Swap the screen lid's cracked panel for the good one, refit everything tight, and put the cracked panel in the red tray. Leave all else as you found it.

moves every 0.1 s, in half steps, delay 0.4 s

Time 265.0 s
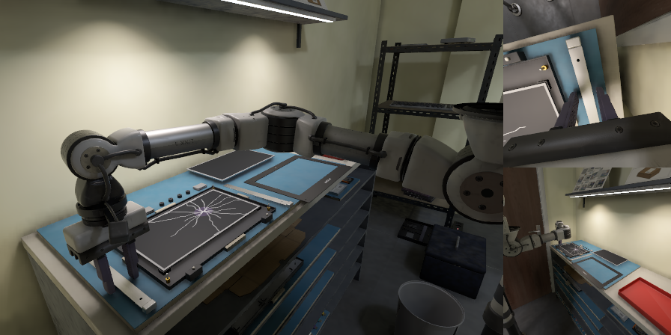C521 R441585344502600498440499420032e514532399

hold
R500500500
hold
R502498504500504500540
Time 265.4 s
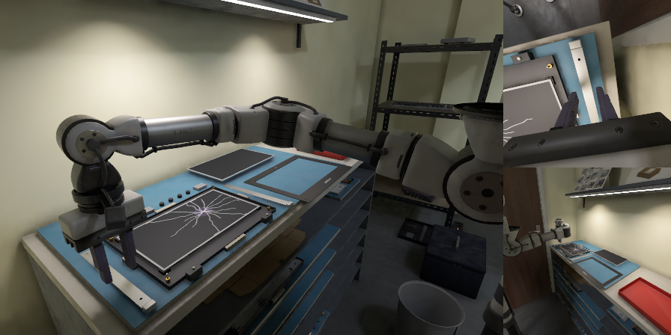C521 R441580344502600498440499420032e514530398

R512492519503520501540
R527486540504540503540
R548486572505572504540e554488567
R564492598504600507540
R572498614502616508540
R574498613502616508540
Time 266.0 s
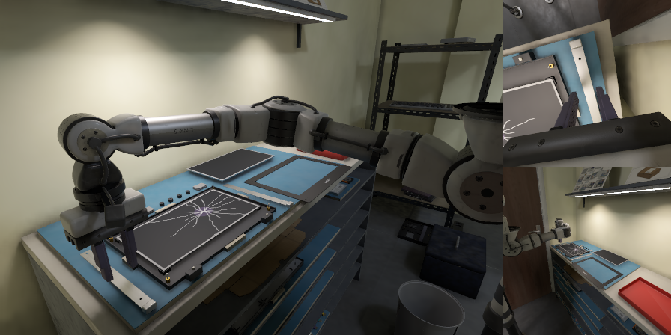C521 R444579347501600499430500429032e517528402

R571496608500612509540
R564496598500604509540
R549498578500582509539
R535500556498558505500
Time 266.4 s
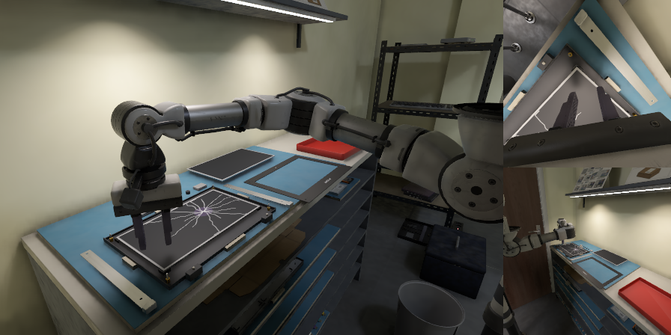C521 R456578366496600502401496486049e535525419

R522500534499536503500
R512500519499520503500
R506500508501508502500
hold
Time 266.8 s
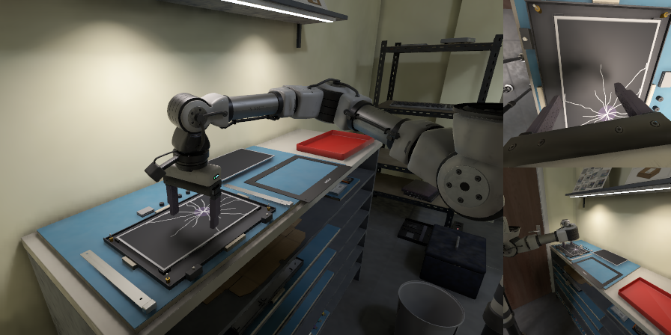C521 R467578384492599506413490548107e551522428

hold
R500500500499500498500
hold
hold
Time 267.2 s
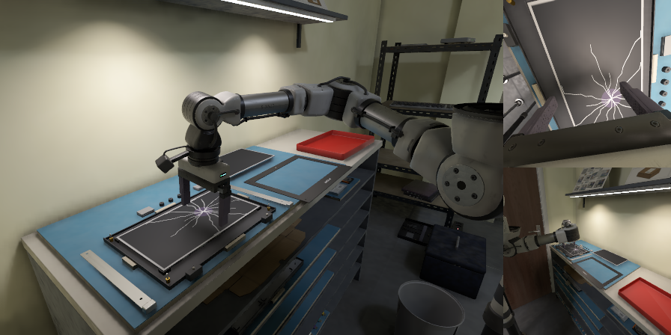C521 R470578388491599506421489560110e554522429

R499516498
R499532498
R500538500
R500530500
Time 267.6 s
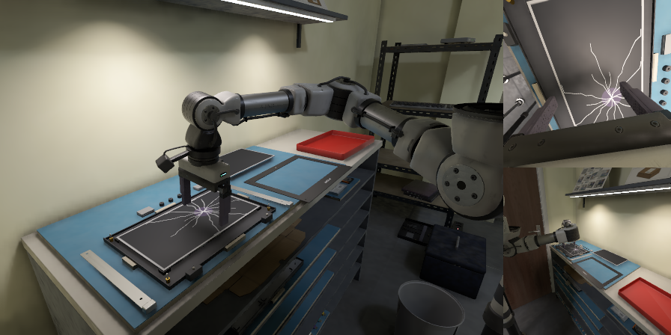C521 R470578388491599506421490560110e554522429

R500520500
R500514500
R496508502
R495502503
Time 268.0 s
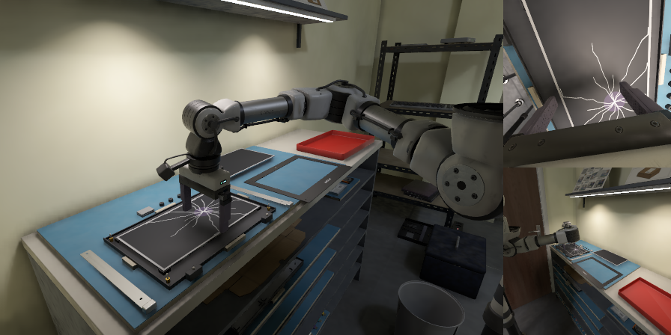C521 R470583388492599506420490560110e554525430

R492500506
R492498506
R496494505
R496486502503500505500
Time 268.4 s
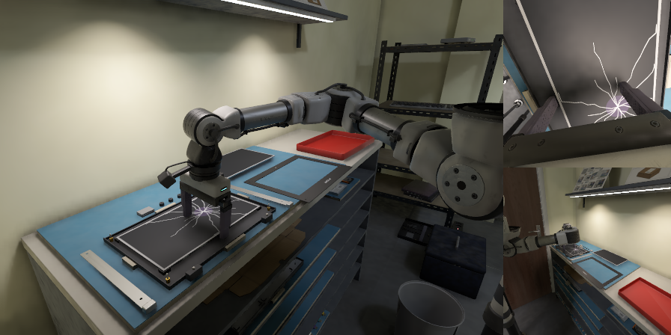C521 R469586388492599506420490560110e553526430

R498474501516500523500e523480506
R501462502534500543500e538466508
R504456500543502557500
R507458496544500560500
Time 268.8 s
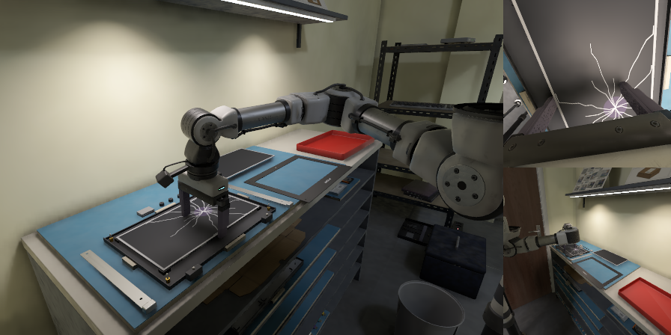C521 R469585388491599506420489560110e553525430

R510464493543500557500
R510468493541500553500
R512474492537500551500
R513476491536500549500
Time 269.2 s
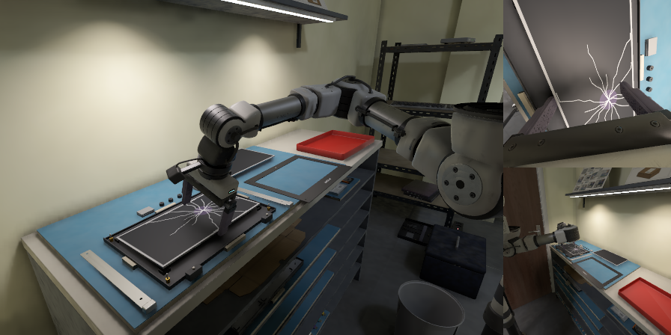C521 R470577388459586531431449552110e561518431

R512482492531500543500
R507488492525500535500
R498498501515500520500
R488504508
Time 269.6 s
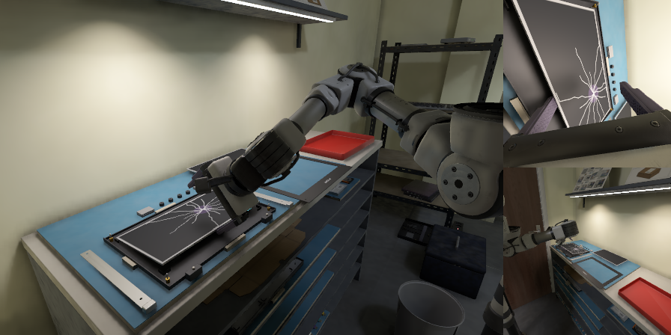C521 R472573386436559549453419536110e560513429

R489504510
hold
hold
R498500501
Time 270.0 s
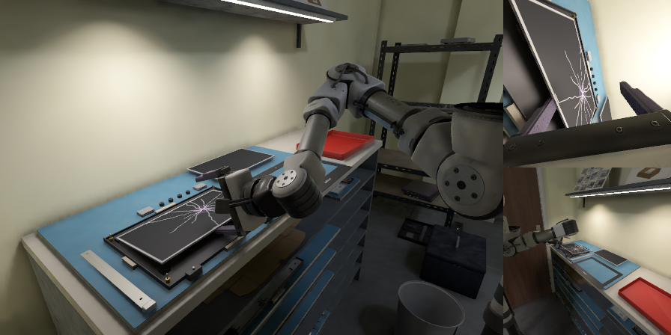C521 R472571386426537556470407523110e555514427

hold
R498500501501500502460
R500500500501500502460
R500500500500500500460
hold
R500498500500500500460
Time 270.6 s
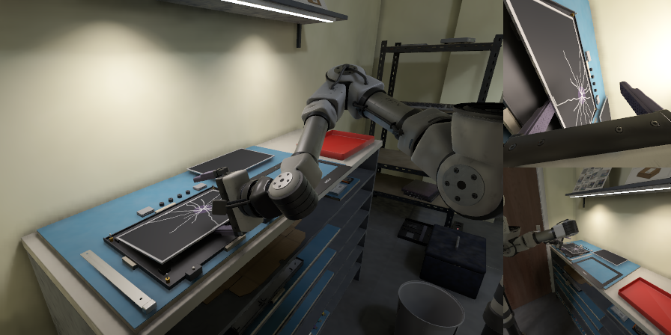C521 R472571386426537556470407523110e555514427

R498498501500500500460
R498500501500500500460
R500500500500500500460
R500500500500500500460
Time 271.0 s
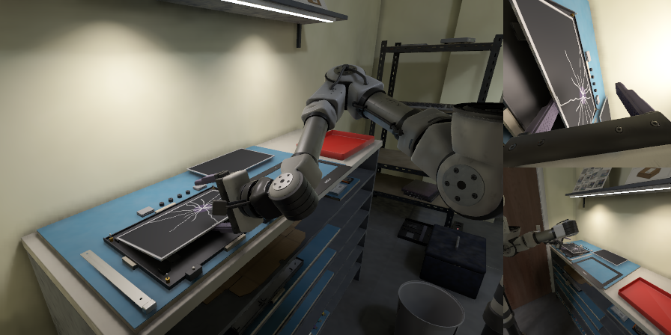C521 R472571386426537556470407523081e555514427

R500500500500500500460
R500500500500500500460
R500500500500500500470
hold
